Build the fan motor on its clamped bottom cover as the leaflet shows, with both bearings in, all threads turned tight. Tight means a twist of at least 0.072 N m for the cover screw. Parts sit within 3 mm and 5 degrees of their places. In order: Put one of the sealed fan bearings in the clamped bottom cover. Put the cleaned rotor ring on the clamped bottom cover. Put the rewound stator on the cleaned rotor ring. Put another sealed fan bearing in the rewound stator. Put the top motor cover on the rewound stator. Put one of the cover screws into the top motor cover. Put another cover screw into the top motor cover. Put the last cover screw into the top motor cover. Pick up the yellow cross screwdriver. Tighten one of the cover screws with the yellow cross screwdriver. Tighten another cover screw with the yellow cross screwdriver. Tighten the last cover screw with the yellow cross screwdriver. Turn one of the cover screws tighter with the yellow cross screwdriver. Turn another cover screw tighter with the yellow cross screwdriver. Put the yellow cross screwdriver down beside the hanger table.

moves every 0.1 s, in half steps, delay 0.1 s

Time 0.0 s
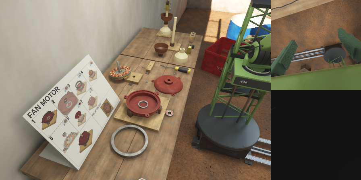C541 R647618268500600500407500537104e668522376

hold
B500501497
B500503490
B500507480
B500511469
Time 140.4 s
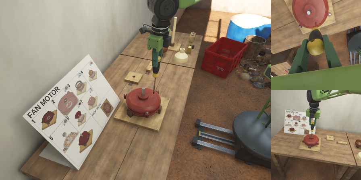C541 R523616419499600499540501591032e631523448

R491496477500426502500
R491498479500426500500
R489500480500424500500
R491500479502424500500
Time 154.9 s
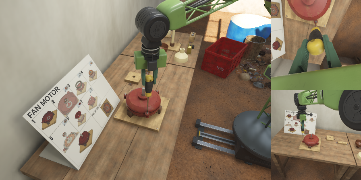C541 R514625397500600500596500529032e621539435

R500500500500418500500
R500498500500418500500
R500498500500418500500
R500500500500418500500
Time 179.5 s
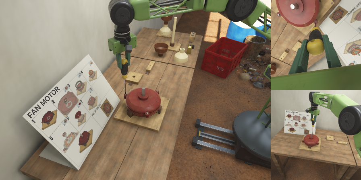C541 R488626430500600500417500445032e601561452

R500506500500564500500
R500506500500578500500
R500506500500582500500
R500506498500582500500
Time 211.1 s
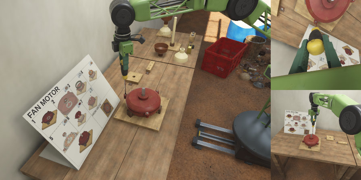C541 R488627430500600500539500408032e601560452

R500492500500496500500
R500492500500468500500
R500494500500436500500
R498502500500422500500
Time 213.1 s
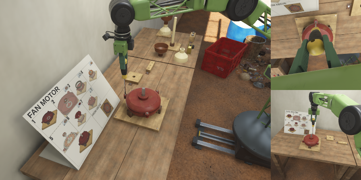C541 R488626430500600500506500600032e601561451

R500500500500418500500
R500500500500418500500
R502498500500418500500
R500500500500418500500
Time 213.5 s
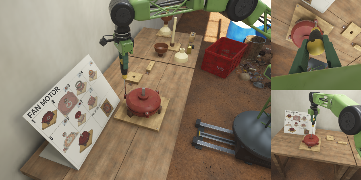C541 R488626430500600500447500585032e601561451

R500500500500418500500
R500500500500418500500
R500500500500418500500
R500498500500418500500
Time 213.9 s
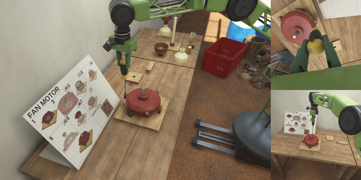C541 R488626430500600500411500546032e601561451

R500498500500418500500
R500502500500418500500
R500500500500418500500
R500502500500428500500
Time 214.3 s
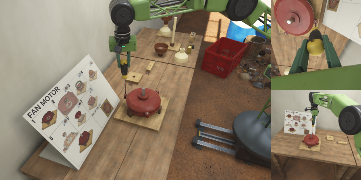C541 R488626430500600500402500479032e601561451

R500508500500458500500
R500512500500498500500
R500508500500540500500
R500506500500570500500
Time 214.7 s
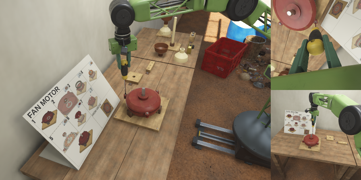C541 R488627430500600500404500474032e601561451

R500506500500584500500
R500506500500586500500
R500506500500586500500
R500506500500586500500
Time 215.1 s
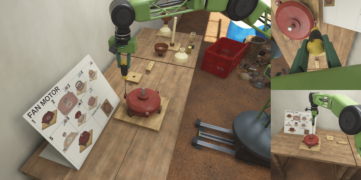C541 R488627430500600500406500534032e601560451

R498506500500586500500
R498506500500586500500
R500506500500586500500
R500506500500584500500
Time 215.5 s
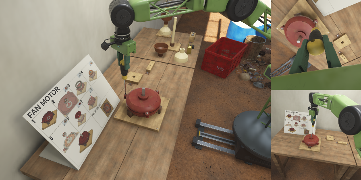C541 R488627430500600500444500583032e601561451

R500506500500584500500
R500506500500586500500
R500506500500586500500
R498506500500586500500
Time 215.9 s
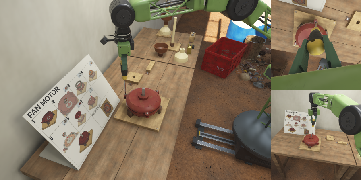C541 R488627430500600500502500600032e601561451

R498506500500586500500
R500506500500566500500
R500506500500534500500
hold
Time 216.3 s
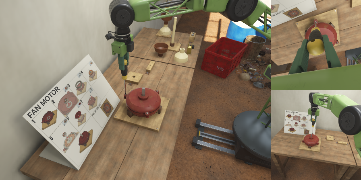C541 R488627430500600500543500590032e601561451

hold
R500488500
R502468498500500500500
R513454485500484500500
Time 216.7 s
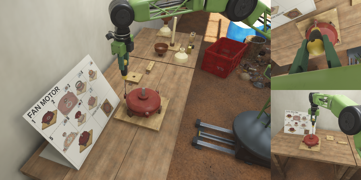C541 R488626430501600500544499590032e601561451

R526448468498462502500
R538474449500444500500
R550480438500432500500
R557484432500426500500
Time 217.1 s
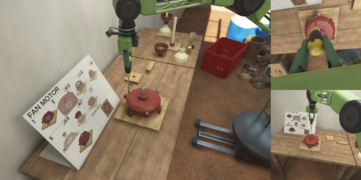C541 R496618420500600500507500600032e608551446

R556490430500424500500
R556498428500426498500
R556502430500426498500
R548510440500432500500
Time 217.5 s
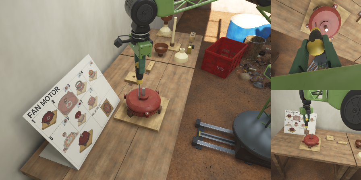C541 R508617405500600500453500588032e617541439

R540518450500444500500
R524528468500466500500
R511532485500486500500
R503524497
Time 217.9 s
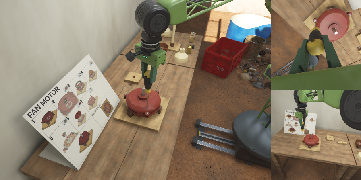C541 R514622398500600500431500572032e621538435

hold
hold
hold
R500508500500496500500
R502518500500492500500
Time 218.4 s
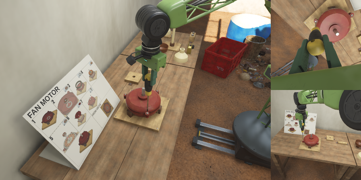C541 R514624397500600500430500572032e621539435

R502522500
R500516500500504500500
R500508500500534500500
R500506500500564498500
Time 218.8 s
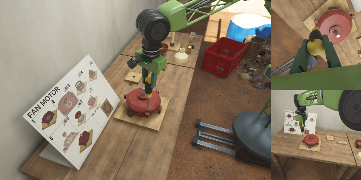C541 R514627397500600500429500571032e621539435

R500506500500580500500
R500506500500584500500
R500506500500584500500
R500506500500584498500
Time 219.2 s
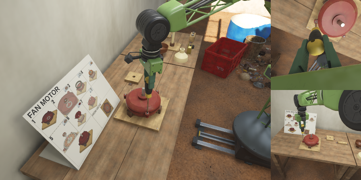C541 R514627397500600500475500597032e621539435

R500506500500584500500
R500506500500584500500
R500506500500584500500
R500506500500586500500
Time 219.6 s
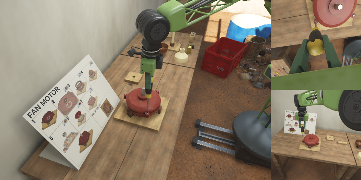C541 R514627397500600500542500591032e621539435

R500506500500586500500
R500506500500584500500
R498506500500584498500
R498506500500584500500
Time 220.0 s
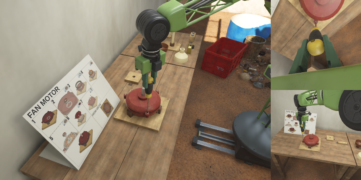C541 R514627397500600500583500556032e621539435

R500506500500584500500
R500506500500584500500
R500506500500586500500
R500506500500584500500
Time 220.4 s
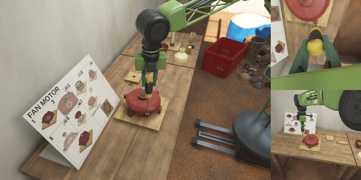C541 R514627397500600500600500491032e620539435

R500506500500558500500
R500506500500526498500
hold
hold
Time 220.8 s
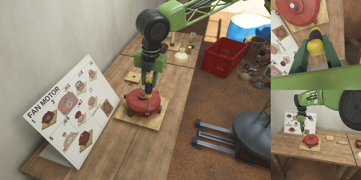C541 R514627397500600499591500459032e620539435

R500486500
R500470502500500500500
R504458509500484500500
R508456519500462502500
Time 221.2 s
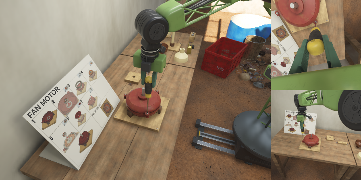C541 R514624398500600500592499461032e621538436

R510482525500442500500
R513486530500432500500
R516484535500428500500
R515490538500426500500
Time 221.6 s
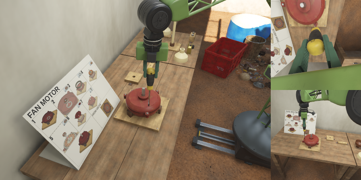C541 R516619404500600500600500503032e625532440

R515494540500424498500
R515492540500424500500
R515492538500426500500
R515494538502426500500
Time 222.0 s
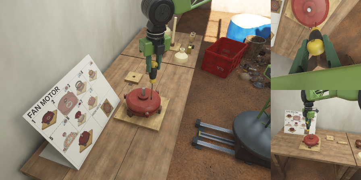C541 R520617412500600499583500556032e628527445

R515498540502426500500
R517496541500424500500
R517498541500424500500
R515500540500426500500
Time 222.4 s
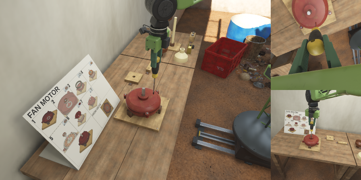C541 R522616419500600500547500588032e630524448

R515502538500426500500
R515504540500424498500
R515506538500424498500
R515508538500426500500
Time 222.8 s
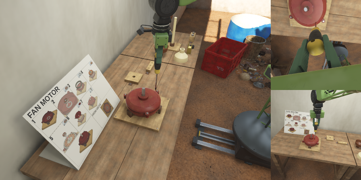C541 R526617429501600500486500599032e634519454

R514510534500434502500
R512514528500444500500
R506524517500466500500
R502530508500486500500
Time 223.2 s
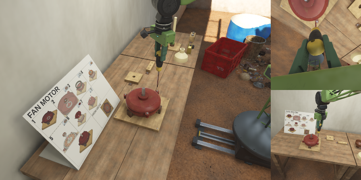C541 R529620436500600500444500583032e635517457

R502520502
hold
R500498500
hold
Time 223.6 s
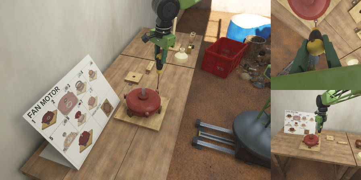C541 R529623436500600500441500581032e635518457

R500502500500502500500
R500506500500512500500
R500510500500524500500
R500512500500524500500
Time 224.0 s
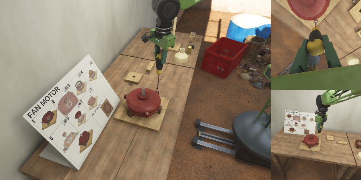C541 R529624436500600500446500584032e634518457

R502510500500518500500
R500512500
R500514500500508500500
R500508500500536500500
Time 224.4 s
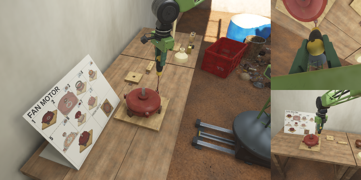C541 R529627436500600500456500590032e633519457

R500506500500566500500
R500506500500580500500
R500506500500582500500
R500506500500582500500
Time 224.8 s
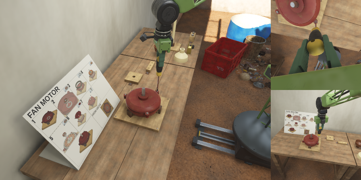C541 R529627436500600500502500600032e633519457

R500506500500584500500
R500506500500584500500
R500506500500584500500
R500506500500584500500
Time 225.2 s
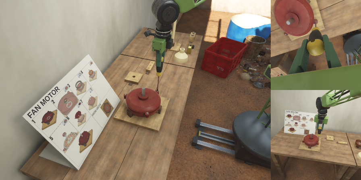C541 R529627436500600500559500581032e633519457

R500506500500584500500
R500506500500584500500
R500506500500584500500
R500506500500584500500
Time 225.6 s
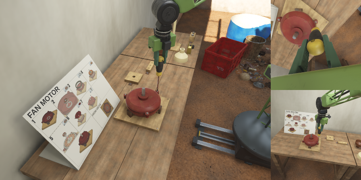C541 R529627436500600500592500539032e634519457

R500506500500584500500
R500506500500564500500
R500506500500532500500
hold
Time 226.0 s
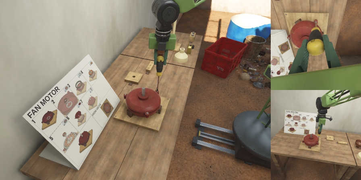C541 R529627436500600500599500484032e634519457

hold
R498488500
R498472500
R500458500500504500500
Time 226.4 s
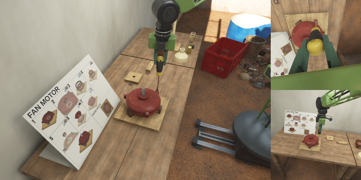C541 R529627436500600500599500483032e634519457

R502448500
R502452500
R500496500
hold
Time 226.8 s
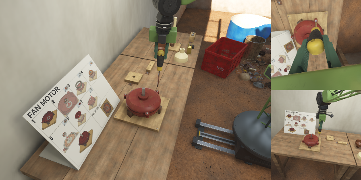C541 R529620436500600500598500481032e635517457

hold
hold
hold
hold
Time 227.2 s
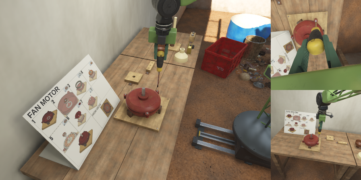C541 R529620436500600500598500481032e635517457

hold
R500502500
hold
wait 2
B496503500
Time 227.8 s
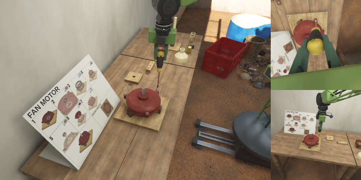C541 R529621436500600500598500481032e635517457

B486509500
B473518500
B463525500
B459526501
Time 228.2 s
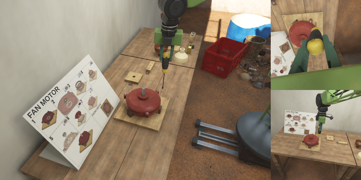C541 R540621431500600500598500481032e646517453

B463523501
B475517500
B490507500
hold
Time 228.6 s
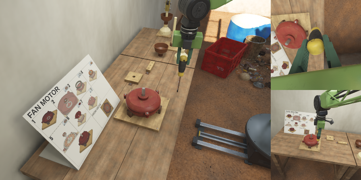C541 R553620426500600500598500481032e658517448

hold
hold
hold
hold
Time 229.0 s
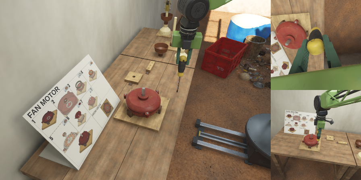C541 R552621427500600500598500481032e658517448

hold
R503494503508486500500
R504488509520472500500
R507490515532458497500
R508498519540448495500
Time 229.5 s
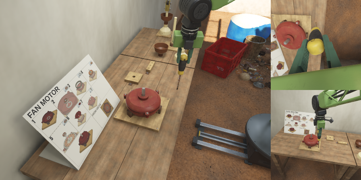C541 R553619428500599513600500500032e659517444

R509504523545442490500
R510508525546442486500
R510514526547444481500
R510516528548446477500
